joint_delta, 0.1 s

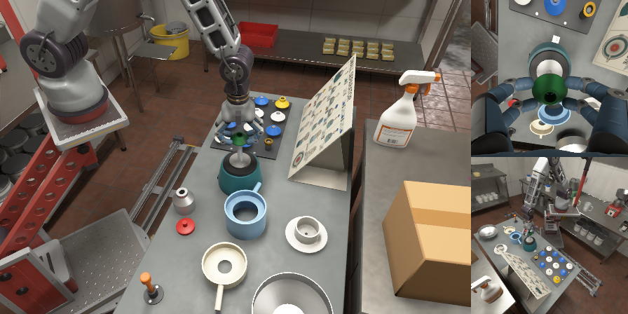R joints 45 37 116 0 26 -12, 547 -350 966, 0 0 -100, 83 -55 1, 42, tips 19 -29 131, 18 29 131, -18 27 131, -18 -27 130. Torso joints 544. Base. Camera 153 -955 1625, 37 60 -71, 83 -55 -3

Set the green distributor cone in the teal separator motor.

R500526499499475501485t500506497i500493498m500494498r500504498 B500500500
